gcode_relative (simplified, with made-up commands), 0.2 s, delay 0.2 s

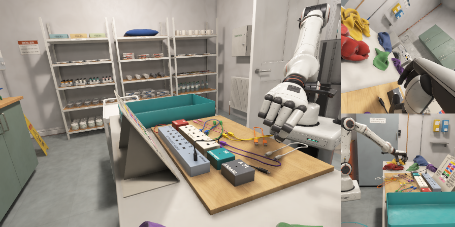R 671 162 127, 41 -14 -90, 84 45 31, 20, tips 23 34 156, 25 89 157, 9 62 105, -14 57 94, -30 55 85. Base. Camera 1209 407 388, -53 -80 -29, -82 57 -6

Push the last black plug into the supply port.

G91 G1 X-1.3 Y-1.8 Z-6.7 A-0.4 B2.6 C2.0 S7.0
M100 (thumb) -0.2 3.5 -0.2
M100 (index) -0.2 -1.2 -0.5
